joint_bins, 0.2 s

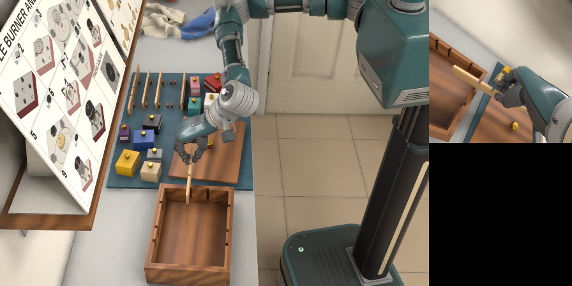R joints 82 24 -101 107 39 -87 104, 542 8 124, 5 -2 -100, 97 -24 6, 0, tips 15 39 124, 24 54 126, 5 55 125, -10 40 59, -19 37 58. Torso joints 746. Base. Camera 647 893 1043, -13 -70 -70, -98 19 0

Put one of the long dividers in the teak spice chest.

127 100 131 109 131 120 133 0 128 128 128 128 128 128 128 128 128 128 128 128 128 128 128 127 128 128 128
